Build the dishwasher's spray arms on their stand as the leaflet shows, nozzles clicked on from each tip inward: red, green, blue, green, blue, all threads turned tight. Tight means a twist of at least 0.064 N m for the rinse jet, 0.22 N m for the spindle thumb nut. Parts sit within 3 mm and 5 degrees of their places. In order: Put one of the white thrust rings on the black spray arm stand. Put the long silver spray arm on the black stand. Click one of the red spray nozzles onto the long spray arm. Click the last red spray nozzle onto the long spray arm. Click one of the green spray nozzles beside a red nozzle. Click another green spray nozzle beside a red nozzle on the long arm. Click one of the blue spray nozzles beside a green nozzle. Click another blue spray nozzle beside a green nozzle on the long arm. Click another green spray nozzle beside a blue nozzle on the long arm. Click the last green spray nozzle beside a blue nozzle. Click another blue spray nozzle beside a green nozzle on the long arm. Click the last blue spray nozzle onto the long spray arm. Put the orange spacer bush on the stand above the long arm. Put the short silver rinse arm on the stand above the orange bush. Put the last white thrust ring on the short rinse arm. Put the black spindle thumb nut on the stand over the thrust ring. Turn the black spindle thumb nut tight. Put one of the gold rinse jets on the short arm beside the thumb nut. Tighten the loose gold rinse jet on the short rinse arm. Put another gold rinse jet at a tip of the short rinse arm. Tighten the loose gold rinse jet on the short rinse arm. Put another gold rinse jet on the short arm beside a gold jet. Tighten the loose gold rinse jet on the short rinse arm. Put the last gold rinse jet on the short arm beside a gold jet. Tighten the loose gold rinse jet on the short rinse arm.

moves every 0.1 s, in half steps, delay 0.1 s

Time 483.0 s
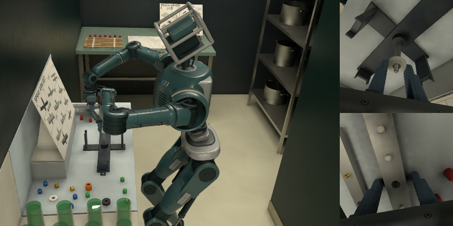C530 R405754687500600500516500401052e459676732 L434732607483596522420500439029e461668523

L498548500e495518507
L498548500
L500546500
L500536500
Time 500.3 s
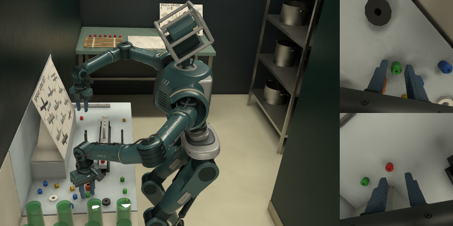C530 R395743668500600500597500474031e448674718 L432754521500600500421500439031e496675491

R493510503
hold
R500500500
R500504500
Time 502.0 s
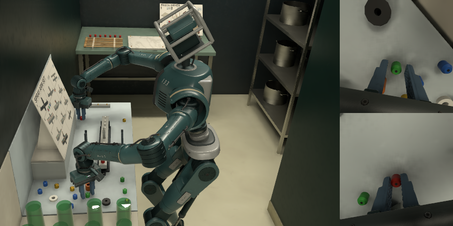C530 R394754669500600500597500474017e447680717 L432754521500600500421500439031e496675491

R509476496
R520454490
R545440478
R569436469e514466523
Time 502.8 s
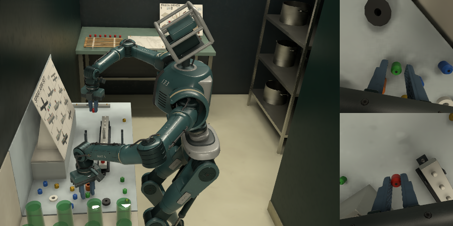C530 R418733657499600500597501474016e452670723 L432754521500600500421500439031e496674491

R569474469
R549490479
R525500489
hold
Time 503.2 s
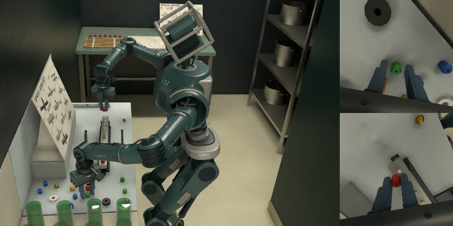C530 R429730652500600500597500474016e451668723 L432754521500600500421500439031e496675491

hold
hold
R502516498
R503530496
R502536498
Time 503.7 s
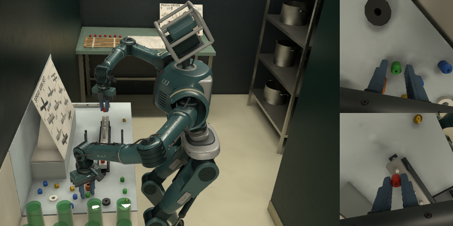C530 R429732652500600500597500474016e451670722 L432754521500600500421500439031e496675491

R500532500
R500524500
R500518500
R500518500e498498498
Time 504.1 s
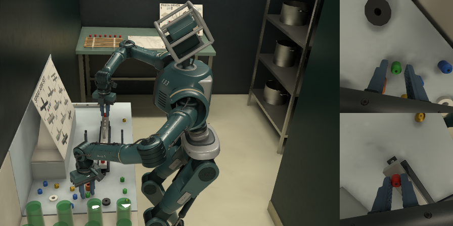C530 R429739652500600500597500474016e451673722 L432754521500600500421500439031e496675491

R500518500e498500498
R500518500
R500524500
hold
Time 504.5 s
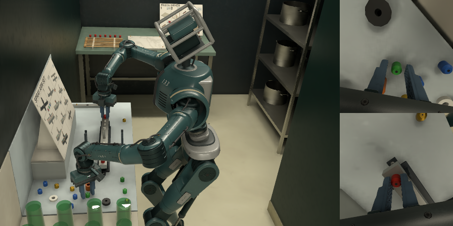C530 R429740652500600500597500474016e450672722 L432754521500600500421500439031e496675491

hold
hold
R500508500
R500498500
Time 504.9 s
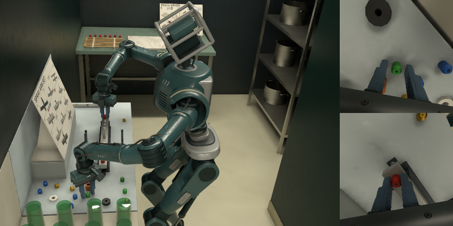C530 R429740652500600500597500474017e450672722 L432754521500600500421500439031e496675491

R500496500
hold
R502496498
hold
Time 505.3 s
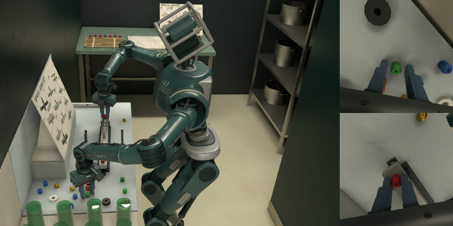C530 R429740652500600500597500474016e450672722 L432754521500600500421500439031e496675491

hold
hold
R500498500500500500515 L500500500502500500469
hold
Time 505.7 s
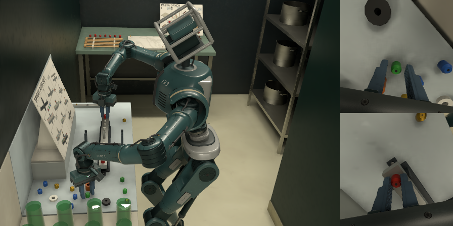C530 R429740652500600500597500474022e450672722 L432754521500600500421500439026e496675491

hold
hold
hold
hold
R498488500 L501484504
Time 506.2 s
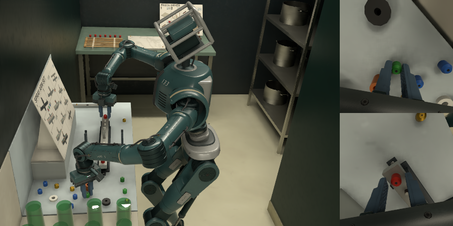C530 R429740652500600500597500474031e450672722 L432754521500600500421500439017e497675491

R496466501 L502452513
R476454508498500500500e504490503 L505428538e500472500
R443458519496500501500e507482507 L512422574e486468507
R413474530494500501500 L515430601e468472516
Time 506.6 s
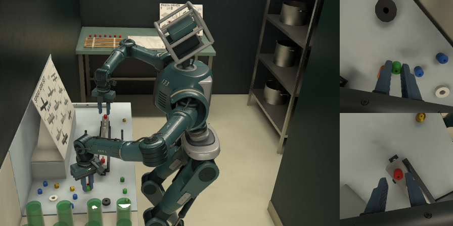C530 R425732653500600499597500474031e451669723 L433743527499600501421500439017e496670491

R393490534491500502500 L518444614e454474526
R388506533487500504500 L519456620
R387520535487500504500 L521466622
R387532535487500504500 L517478611500502500500
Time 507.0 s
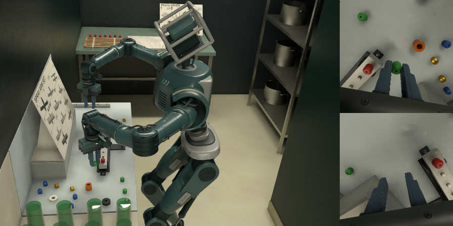C530 R402731660498600491597499474031e450671722 L437731552500600500421500439017e485665498

R392544532489500504500 L514496586
R405552526491500504500 L510504553
R429552519 L504504523
R457540510497500504500
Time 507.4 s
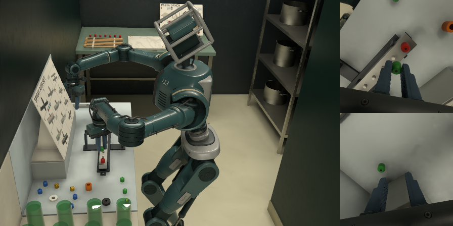C530 R381740667497599484597499474031e445678714 L440730568500600500420500439017e477664504

R481520502
hold
hold
hold
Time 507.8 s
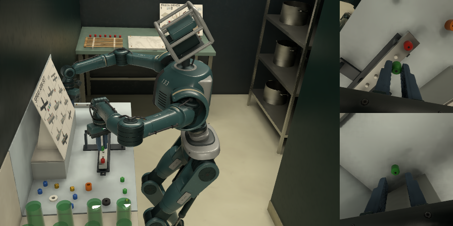C530 R377744668495598483597500474031e445680712 L440730569500600500420500439017e477664504

R498522498e495502493 L502514498
R497542493 L505530497
R497546493 L502534498e498510500
R497538493 L502530500e495506503
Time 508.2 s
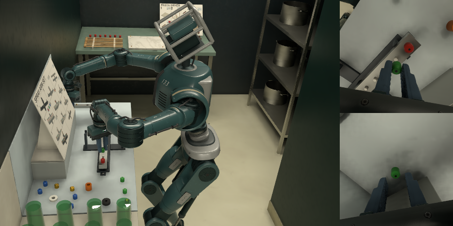C530 R376750667495598483597500474031e444682710 L440734568500600500420500439017e477666504

R498522498 L502524500
L500520500
R500500500 L500518500
R500500500 L500518500
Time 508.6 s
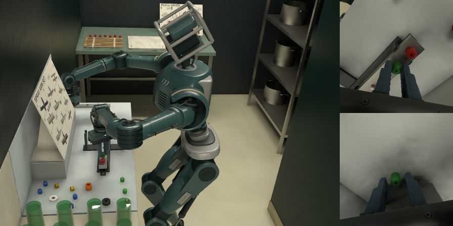C530 R376754667495598483597500474031e443683709 L440739568500600500420500440017e476668505

L500518500
L500524500
hold
hold
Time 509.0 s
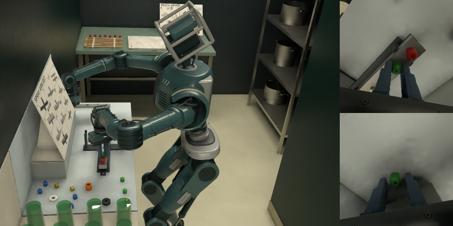C530 R376753667495598483597500474031e443683709 L440740568499600500420499440017e476668505

L500522498
hold
L500520498
L500508498
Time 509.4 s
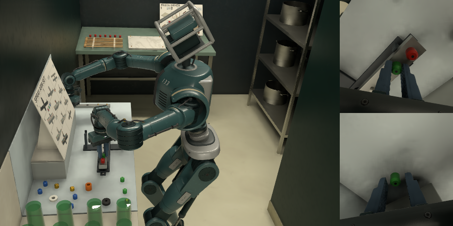C530 R376753667495598483597500474031e443683709 L440740568499600500420499440017e476669505

L500496500
L500494500
hold
hold
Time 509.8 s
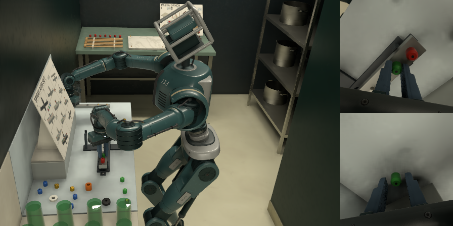C530 R376754667495598483597500474031e443683709 L440740568500600500420500440017e476668505

hold
R500502500500500500468 L500498500500500500514
hold
R500500500
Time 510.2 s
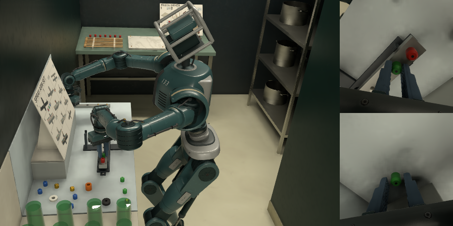C530 R376754667495598483597500474018e443683709 L440739568500600500420500440026e476668505

hold
hold
hold
R502496500 L500496498
R511472498 L498478498
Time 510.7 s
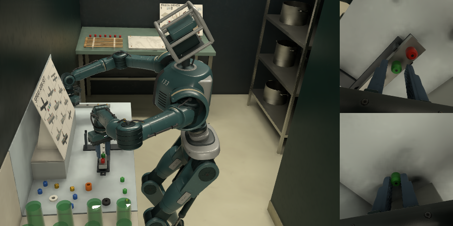C530 R376753667495598483597500474016e444683709 L440739568500600500420500439031e476668504

R526446493 L496460491500498500500
R558434485 L489456463
R588436477 L477464430500494500500
R604446468 L470478404500490498500e550492465
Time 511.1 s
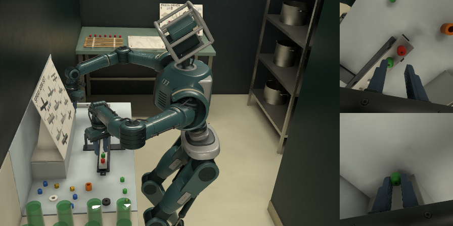C530 R388741664494598483597501474016e449677719 L437730560500600500422500438031e482665500

R609458462e533472541 L466492393500488500500e549500467
R612466459 L463504389500486500500e544506472
R611470453 L463512389498484500500
R608476446500500498500 L463520389498482500500
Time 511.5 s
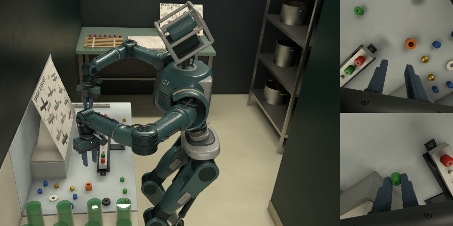C530 R412732654495598483597501474016e454672726 L430730536500600500429500430031e491666494

R601480442 L464530391500482500500
R579492448 L466538393500486502500
R553502459 L467544398498488502500e498514500
R525506476 L471546419498492500500e491512504
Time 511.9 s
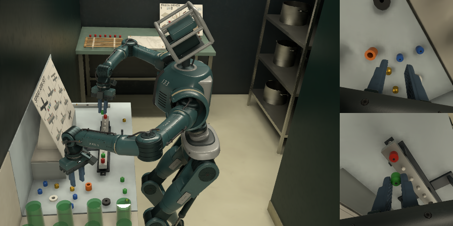C530 R429730643495598483597501474016e452671724 L422738513500600501437501422031e493670493

L481542443498496500500e487516506
L489526471e495508503
hold
R502500500 L498500502500500502500
